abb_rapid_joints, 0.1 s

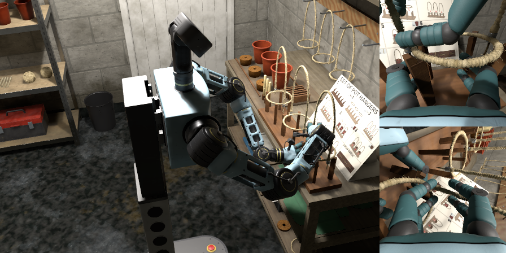R joints 49 13 -55 70 75 -48 -39, 586 82 911, 27 76 -59, 20 56 81, 20, tips 19 -18 131, 19 18 131, -19 18 131, -19 -18 131. L joints 59 18 -118 78 -39 -70 -143, 581 40 835, 98 -18 -9, -18 -98 -5, 60, tips 19 38 131, 19 -38 131, -19 -38 131, -19 38 131. Torso joints 721. Base. Camera -98 -1105 1931, 11 80 -59, 98 -19 -7
T_ROB_R: MoveAbsJ [48.7,13.1,-54.9,70.0,75.3,-48.1,-39.2], vmax, fine, tool0;
T_ROB_R: g_MoveTo 19.9;
T_ROB_R: Set_thumb [19.0,-18.1,131.4];
T_ROB_R: Set_index [18.6,18.0,130.8];
T_ROB_R: Set_middle [-18.6,17.9,130.7];
T_ROB_R: Set_ring [-18.6,-17.5,130.7];
T_ROB_L: MoveAbsJ [58.7,17.7,-118.2,77.9,-38.9,-70.2,-142.9], vmax, fine, tool0;
T_ROB_L: g_MoveTo 59.7;
T_ROB_L: Set_thumb [18.8,37.8,131.4];
T_ROB_L: Set_index [18.6,-38.1,131.0];
T_ROB_L: Set_middle [-18.6,-38.1,131.0];
T_ROB_L: Set_ring [-18.6,38.0,130.9];
Set_torso [721.0];
Set_base [0.0,0.0,0.0];

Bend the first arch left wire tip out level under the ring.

T_ROB_R: MoveAbsJ [49.2,11.9,-55.0,68.5,75.2,-48.0,-39.5], vmax, fine, tool0;
T_ROB_R: g_MoveTo 20.3;
T_ROB_R: Set_thumb [18.9,-18.0,131.6];
T_ROB_R: Set_index [18.6,18.4,130.9];
T_ROB_R: Set_middle [-18.6,18.3,130.9];
T_ROB_R: Set_ring [-18.6,-17.9,130.8];
T_ROB_L: MoveAbsJ [59.2,18.0,-119.5,77.7,-40.6,-68.4,-140.0], vmax, fine, tool0;
T_ROB_L: g_MoveTo 69.8;
T_ROB_L: Set_thumb [18.8,43.1,131.3];
T_ROB_L: Set_index [18.6,-43.0,131.0];
T_ROB_L: Set_middle [-18.6,-43.0,131.0];
T_ROB_L: Set_ring [-18.6,42.6,130.9];
